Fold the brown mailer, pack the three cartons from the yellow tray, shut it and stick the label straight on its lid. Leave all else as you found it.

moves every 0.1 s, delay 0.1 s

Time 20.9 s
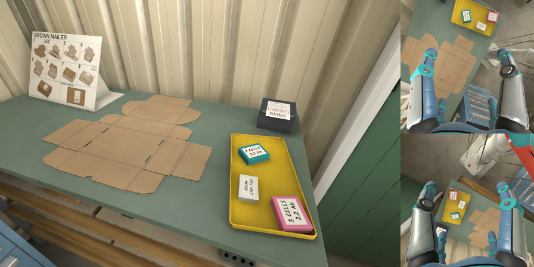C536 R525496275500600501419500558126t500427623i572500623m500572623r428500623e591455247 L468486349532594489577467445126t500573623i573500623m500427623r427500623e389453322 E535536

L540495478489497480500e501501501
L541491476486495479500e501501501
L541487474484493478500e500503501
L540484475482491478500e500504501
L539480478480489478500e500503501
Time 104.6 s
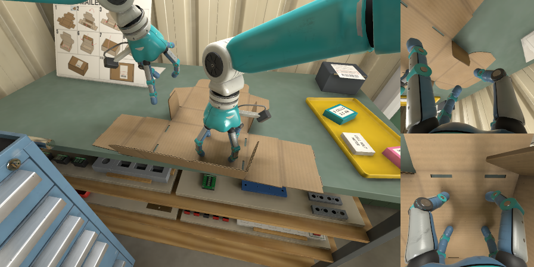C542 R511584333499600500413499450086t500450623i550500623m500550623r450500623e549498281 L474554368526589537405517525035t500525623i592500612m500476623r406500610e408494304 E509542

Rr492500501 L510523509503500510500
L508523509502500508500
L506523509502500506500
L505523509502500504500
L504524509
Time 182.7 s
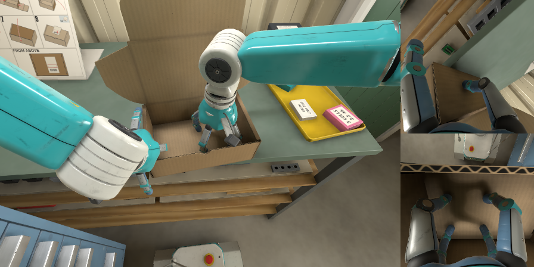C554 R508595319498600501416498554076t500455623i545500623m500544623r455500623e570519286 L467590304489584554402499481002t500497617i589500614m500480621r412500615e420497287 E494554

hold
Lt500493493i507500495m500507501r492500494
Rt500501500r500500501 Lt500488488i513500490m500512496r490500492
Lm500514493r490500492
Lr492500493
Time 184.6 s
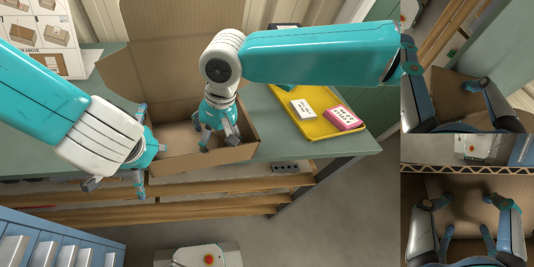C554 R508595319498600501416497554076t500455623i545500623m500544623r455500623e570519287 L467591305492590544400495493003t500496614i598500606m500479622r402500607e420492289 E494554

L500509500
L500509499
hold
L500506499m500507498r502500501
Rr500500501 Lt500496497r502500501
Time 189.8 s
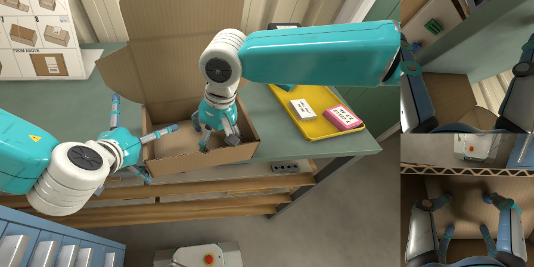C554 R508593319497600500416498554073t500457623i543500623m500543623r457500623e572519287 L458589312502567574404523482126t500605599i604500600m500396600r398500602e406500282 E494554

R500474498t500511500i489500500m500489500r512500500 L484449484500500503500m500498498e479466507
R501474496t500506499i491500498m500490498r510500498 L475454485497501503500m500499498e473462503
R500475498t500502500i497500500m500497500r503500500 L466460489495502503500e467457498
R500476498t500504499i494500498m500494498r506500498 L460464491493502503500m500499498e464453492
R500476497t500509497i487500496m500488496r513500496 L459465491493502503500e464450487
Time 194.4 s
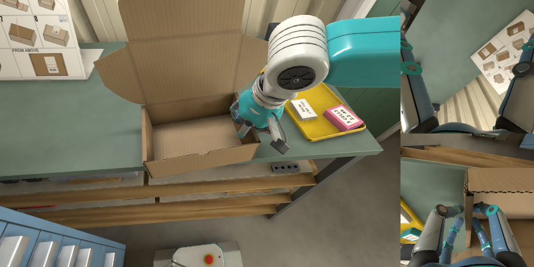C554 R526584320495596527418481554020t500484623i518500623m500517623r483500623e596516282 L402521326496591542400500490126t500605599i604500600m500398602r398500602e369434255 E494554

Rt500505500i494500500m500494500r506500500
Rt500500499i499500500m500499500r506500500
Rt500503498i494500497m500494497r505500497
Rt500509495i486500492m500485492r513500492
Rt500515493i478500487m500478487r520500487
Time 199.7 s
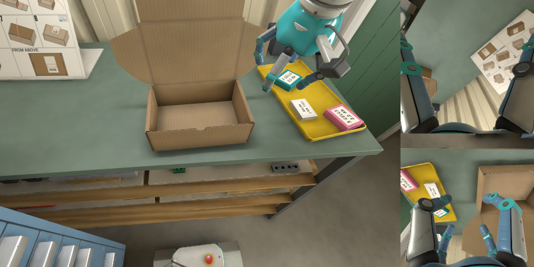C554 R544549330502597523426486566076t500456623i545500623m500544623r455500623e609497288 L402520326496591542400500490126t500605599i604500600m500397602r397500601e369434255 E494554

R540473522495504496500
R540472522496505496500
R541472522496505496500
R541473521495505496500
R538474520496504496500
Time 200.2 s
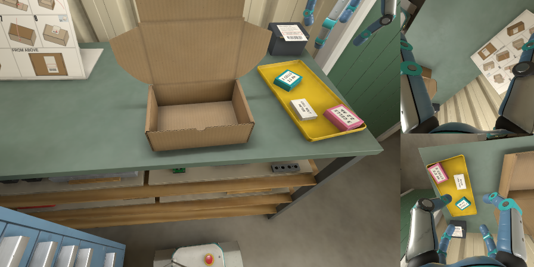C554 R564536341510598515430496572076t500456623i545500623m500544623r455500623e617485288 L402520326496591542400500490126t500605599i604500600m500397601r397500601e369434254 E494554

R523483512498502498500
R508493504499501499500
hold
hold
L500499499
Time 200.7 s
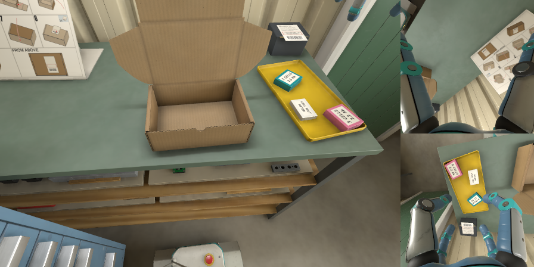C554 R572530345513599511433500574076t500456623i545500623m500544623r455500623e618482288 L402520326496591542400500490126t500605599i604500600m500397601r397500601e369434254 E494554

R500503499e500505500 L501503499e495511498
R500510499e499515499 L501510499500501500500e491526496
R499517499e499524499 L500517499e490536495
R499523499e499529499 L500522500e491540496
R500526499e499530499 L501525499e493541497
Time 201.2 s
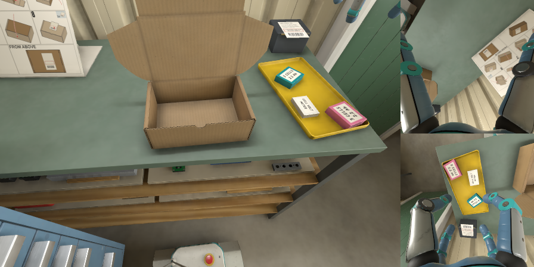C554 R572531345513599511433500574076t500456623i545500623m500544623r455500623e617486288 L402521326496591542400499491126t500605599i604500600m500397601r396500601e365442253 E494554

R501524499e499529499 L501524499e494538497
R500522499e499528499 L501523499500500499500e495535498
R500519499e499525499 L500520500e496532498
R500518499e499523499 L500518499e497529498
R500518499e499522500 L501518499e497529498
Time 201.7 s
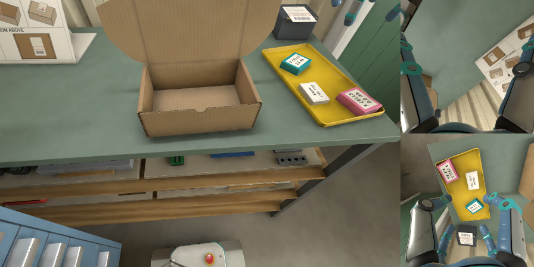C554 R572532345513599511433500574076t500456623i545500623m500544623r455500623e617488288 L402522326496591542400500491126t500605599i604500600m500397601r396500601e362449252 E494554

R500519499e499524500 L501519499e497531498
R500519499e499525500 L500519499e496533498
R500516499e499523500 L500516499e496532497
R500510499e499519500 L501510499e496528497
Re499510500 Le498518497
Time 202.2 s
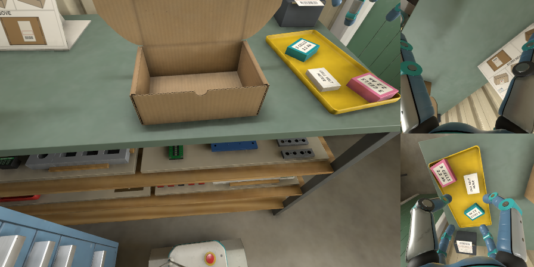C554 R572531345513599511433500574076t500456623i545500623m500544623r455500623e616489288 L402521326496591542400500491126t500605599i604500600m500396601r396500600e361454251 E494554

hold
hold
hold
hold
E495495
E475473
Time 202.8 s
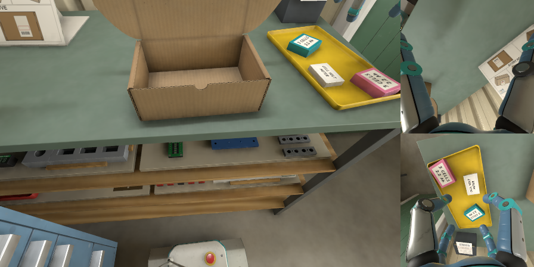C554 R572531345513599511433500574076t500456623i545500623m500544623r455500623e616489288 L402521326496591542400500491126t500605599i604500600m500396601r396500600e360455250 E494554

E447443
E422416
E415408
E429423
hold
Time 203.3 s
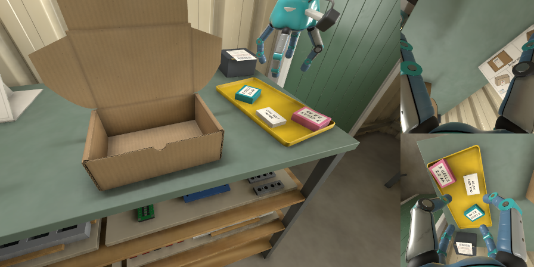C534 R534537359509599515413500550076t500456623i545500623m500544623r455500623e593495318 L378527288483591538408500460126t500605599i604500600m500396601r396500600e361461203 E476534

hold
hold
hold
hold
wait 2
Rt500502501i499500501m500500501r501500500
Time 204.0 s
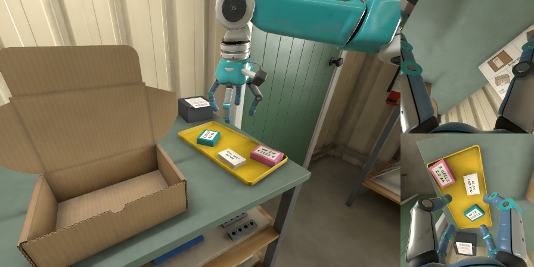C528 R520540361507599516408500540076t500456623i545500623m500544623r455500623e583498327 L372530275479591536413500451126t500605599i604500600m500396600r396500600e365464188 E470528

Rt500516503i498500503m500496502r504500502
Rt500535503i487500506m500487506r513500506
Rt500550495i477500507m500477507r522500507
Rt500552484i476500504m500477505r523500505
hold
Rt500517490m500489499r513500499
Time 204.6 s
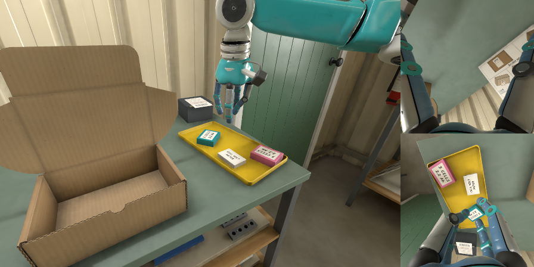C528 R520540361507599516408500540000t500513618i525500631m500526632r474500631e583498327 L372530275479591536413500451126t500605599i604500600m500396600r396500600e365464188 E470528

Rt500507495i489500498m500495499r511500497
Rt500501498i460500476m500456475r538500478
Rt500491502i449500425m500443424r551500427
Rt500484500i484500395m500472390r517500394
Rt500482498i500500397m500491389r499500393
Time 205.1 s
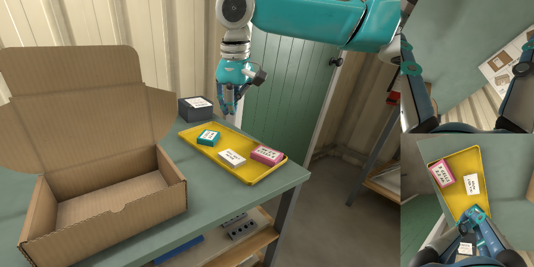C528 R520540361507599516408500540000t500510616i503500622m500513628r497500622e583498327 L372530275479591536413500451126t500605599i604500600m500396600r396500600e365464188 E470528

Rt500487498i499500398r496500394
Rt500491502i499500399m500498394
Rt500493504i500500402r494500398
Rt500492507i501500404m500500399
Rt500495508i482500422m500481415r514500415
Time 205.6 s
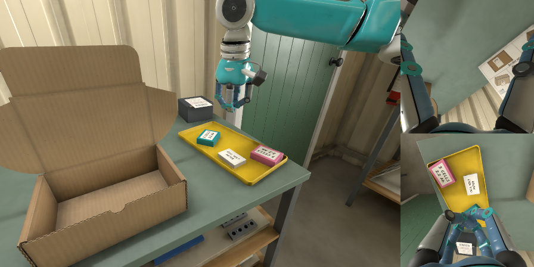C528 R520540361507599516408500540000t500506602i503500612m500506613r497500612e583498327 L372530275479591536413500451126t500605599i604500600m500396600r396500600e365464188 E470528

Rt500491507i475500457m500471450r526500448
Rt500491508i490500490m500483485r516500483
Rt500489512i495500494m500507505r492500505
Rt500489512i494500494m500507505r492500505
Rt500489512i494500494m500508505r492500505
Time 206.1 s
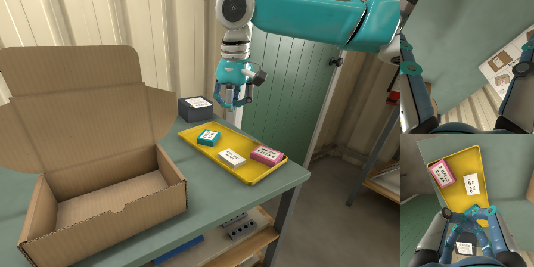C528 R520540361507599516408500540000t500503600i505500610m500512614r491500612e583498327 L372530275479591536413500451126t500605599i604500600m500396600r396500600e365464188 E470528

Rt500488512i494500494m500508504r492500504
Rt500488512i494500494m500508504r492500504
Rt500488512i493500495m500508504r492500504
Rt500487512i493500495m500508503r492500504
Rt500486511i493500495m500509503r492500503
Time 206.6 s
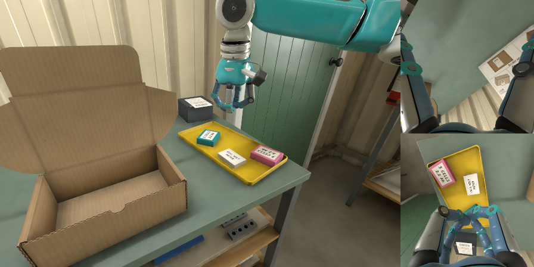C528 R520540361507599516408500540018t500492612i507500612m500523619r480500618e583498327 L372530275479591536413500451126t500605599i604500600m500396600r396500600e365464188 E470528

Rt500486509m500509503r491500503
Rt500487506i493500494m500509502r491500503
Rt500489503i496500500m500509502r491500502
Rt500486504i494500494m500509502r491500502
Rt500485504i494500494m500509501r491500502
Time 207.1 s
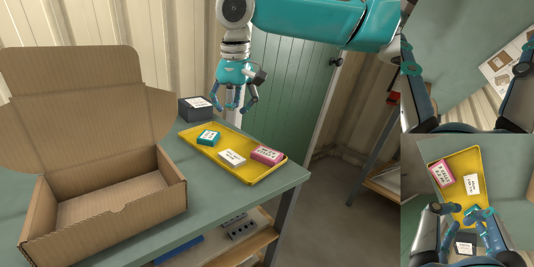C528 R520540361507599516408500540048t500474620i499500606m500535623r468500622e583498327 L372530275479591536413500451126t500605599i604500600m500396600r396500600e365464188 E470528

Rt500484503i494500494m500509501r491500501
Rt500484501i495500494m500509501r491500501
Rt500487500i495500493m500509500r491500501
Ri495500493m500507500r491500500
Ri495500493r490500500
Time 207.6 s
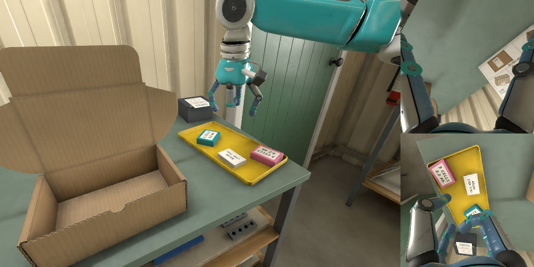C528 R520540361507599516408500540082t500452623i491500596m500547624r455500624e583498327 L372530275479591536413500451126t500605599i604500600m500396600r396500600e365464188 E470528

Ri496500493r490500500
Ri496500493r492500500
Ri496500493r493500500
Ri497500493
Ri497500493
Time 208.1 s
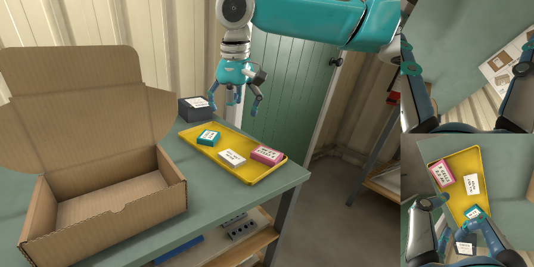C528 R520540361507599516408500540085t500451623i484500585m500549624r443500624e583498327 L372530275479591536413500451126t500605599i604500600m500396600r396500600e365464188 E470528

R497501505i498500494
R489509520
R481516532
R478518537501501500500 L499499500
R479518536i500500499
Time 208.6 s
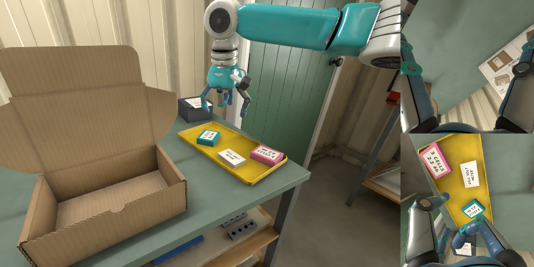C528 R513546373507599515409500541086t500451623i483500580m500549624r442500624e572499328 L372530275479591536413500451126t500605599i604500600m500396600r396500600e365464188 E470528

R480518536
R483515531
R490507516
R497500504
hold
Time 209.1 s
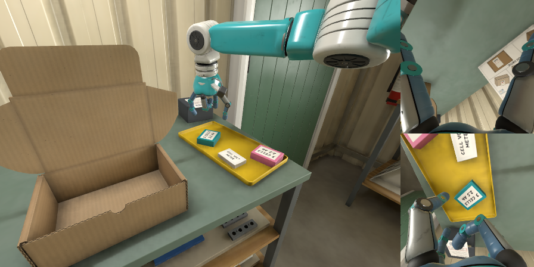C528 R506552385507599516409500541086t500451623i483500579m500549624r442500624e557498329 L372530275479591536413500451126t500605599i604500600m500396600r396500600e365464188 E470528

R501498499501500500500
R500504500
R499518502502500499500
R499529503502500499500
R500532503502500499500
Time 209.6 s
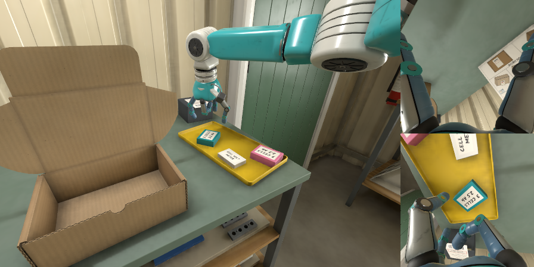C528 R506560386508598518409500541086t500451623i483500579m500549624r442500624e555501328 L372530275479591536413500451126t500605599i604500600m500396600r396500600e365464188 E470528

R500532503
R500533501501500500500
R501527500
R501513500
hold
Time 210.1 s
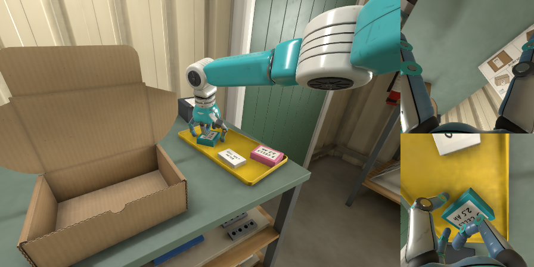C528 R505574387508598519409500541085t500451623i483500579m500549623r442500624e549506325 L372530275479591536413500451126t500605599i604500600m500396600r396500600e365464188 E470528

R501501499
hold
R501499499
R501495499m500501500
R501493499
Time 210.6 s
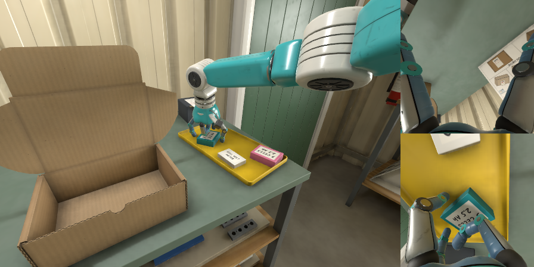C528 R505574387508598519409500541085t500451623i483500579m500549623r442500624e549506325 L372530275479591536413500451126t500605599i604500600m500396600r396500600e365464188 E470528

hold
R500496499
hold
hold
Rt500516500m500488500
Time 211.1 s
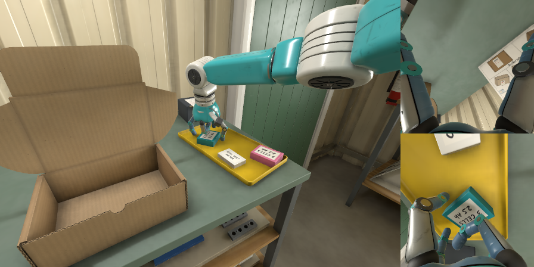C528 R505572387508598519409500541085t500451623i483500579m500549623r442500624e550506325 L372530275479591536413500451126t500605599i604500600m500396600r396500600e365464188 E470528

Rt500511503m500494502
Rt500508504m500495502
Rt500509503m500495502
Rt500510502m500493502
Rt500510501m500492501
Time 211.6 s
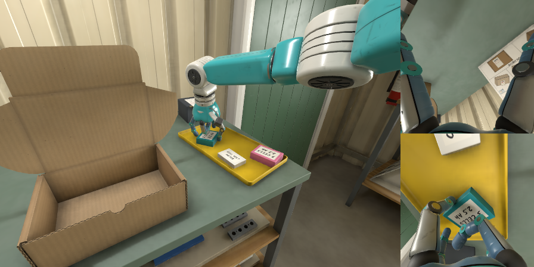C528 R505572387509598519409500541060t500467627i483500579m500540626r442500624e550506325 L372530275479591536413500451126t500605599i604500600m500396600r396500600e365464188 E470528

Rt500511501m500492500
Rt500513499m500490500
Rt500514498
Rt500512498m500488499
Rt500510498m500486498
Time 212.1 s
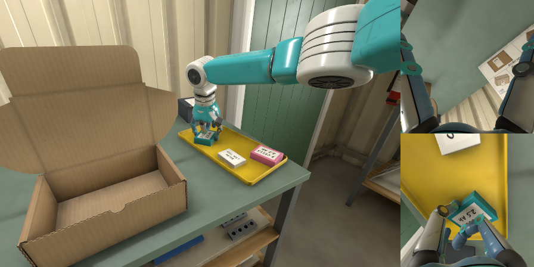C528 R505572387508598519409500541053t500473629i483500579m500540627r442500624e550506325 L372530275479591536413500451126t500605599i604500600m500396600r396500600e365464188 E470528

Rt500509498m500485498
R501498500
R500492499
R500484499
R500469499
R500459498
R500470498
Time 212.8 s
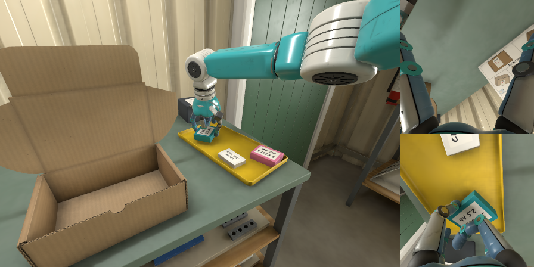C528 R505561387508598519409500541053t500473629i483500579m500540627r442500624e554502327 L372530275479591536413500451126t500605599i604500600m500396600r396500600e365464188 E470528

hold
R501498500
hold
R501495498
R502480491500497500500
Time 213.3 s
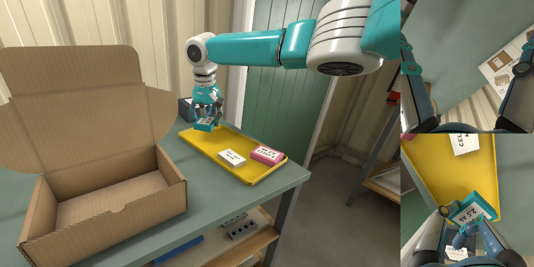C528 R505559387508598519409500541053t500473629i483500579m500540627r442500624e555501327 L372530275479591536413500451126t500605599i604500600m500396600r396500600e365464188 E470528

R504467483500494500500e525490506
R508470470500490500500
R512481458499485500500
R514489453498483500500
R513492453498483500500
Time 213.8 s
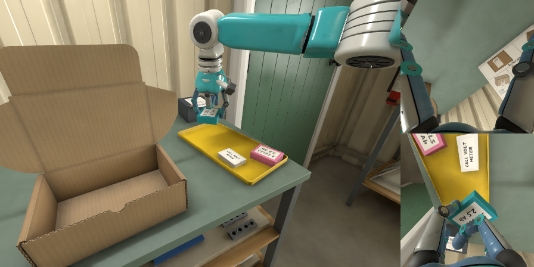C528 R509547373505598520403500524053t500473629i483500579m500540627r442500624e573499328 L372529275479591536413500451126t500605599i604500600m500396600r396500600e365464188 E470528

R508494454499482500500
R502494454499482500500
R491495457499483500500
R481496460499483501500
R470497465499483501500
